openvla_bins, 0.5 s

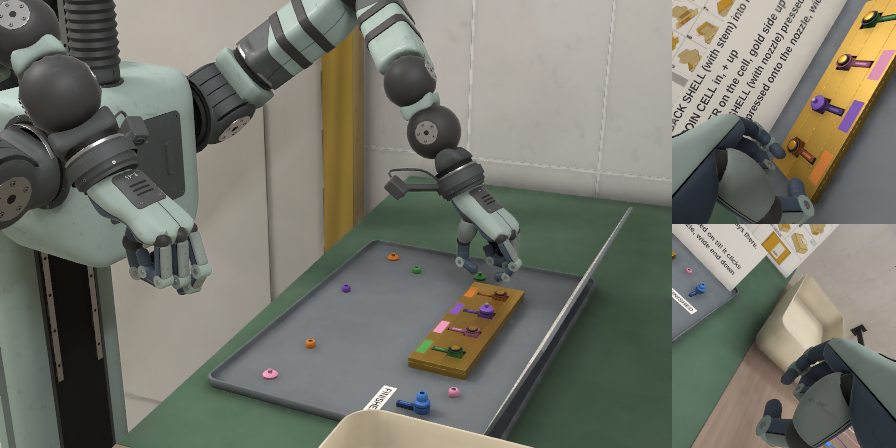R -153 62 871, 2 93 37, 83 18 -52, 10, tips 14 23 90, 14 56 92, 6 36 62, -8 34 55. L 194 70 1233, 1 93 37, -75 -23 62, 14, tips 14 -21 91, 14 -58 92, 6 -36 62, -8 -34 56. Base. Camera 549, -1 -93 -36

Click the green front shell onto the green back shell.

128 128 128 128 128 128 33 128 128 128 128 128 128 128 128 128 128 128 128 131 122 172 127 122 125 47 128 128 128 128 128 128 128 128 128 128 128 128 128 128 128
